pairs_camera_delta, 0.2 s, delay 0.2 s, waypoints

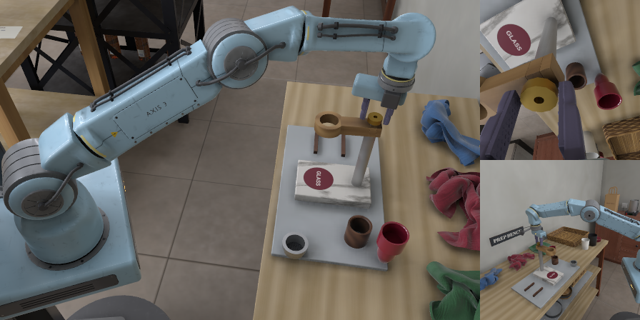R 309 -90 947, 0 69 72, 94 25 -25, 38. Base. Camera 890, -1 -68 -73

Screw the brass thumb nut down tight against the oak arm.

position x=-1 y=-11 z=+11 rotation rx=-0.1 ry=-34.0 rz=-35.8 | base forward=+0 left=+0 turn_left=+0.0
